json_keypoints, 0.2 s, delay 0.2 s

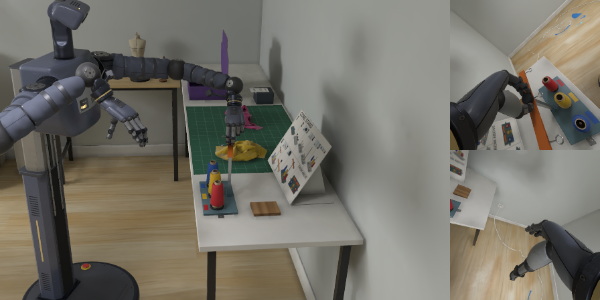R 439 -321 1248, 0 0 -100, 100 0 0, 96, tips 15 -12 123, 21 106 124, 4 106 125, -13 107 122, -28 104 102. L 637 200 1049, 0 0 -100, -29 96 0, 23, tips 15 -26 125, 24 -64 126, 6 -66 126, -10 -43 56, -22 -42 51. Base. Camera 1103 -1666 1903, -23 88 -42, 96 26 2
{"right": {"points": [439.4, -321.2, 1368.3, 381.3, -321.1, 1248.3, 497.3, -321.1, 1248.3], "thumb": [15.0, -12.0, 123.1], "index": [21.1, 105.7, 124.2], "middle": [4.0, 106.3, 125.3], "ring": [-12.5, 106.7, 121.6], "little": [-28.1, 104.4, 102.2]}, "left": {"points": [637.2, 200.1, 1169.4, 630.6, 220.5, 1049.3, 643.3, 179.0, 1049.4], "thumb": [15.3, -26.4, 124.7], "index": [24.4, -64.0, 125.7], "middle": [5.9, -65.6, 126.3], "ring": [-10.1, -43.0, 55.8], "little": [-22.0, -41.9, 50.6]}, "base": [0.0, 0.0, 0.000]}

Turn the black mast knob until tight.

{"right": {"points": [439.5, -321.2, 1368.4, 381.5, -321.1, 1248.4, 497.5, -321.1, 1248.4]}, "left": {"points": [639.7, 200.3, 1177.9, 620.3, 220.0, 1057.9, 658.3, 180.1, 1057.9], "thumb": [15.3, -21.4, 124.1], "index": [24.3, -71.2, 125.1], "middle": [5.9, -72.2, 125.2], "ring": [-10.1, -41.5, 58.8], "little": [-21.6, -39.3, 54.7]}}
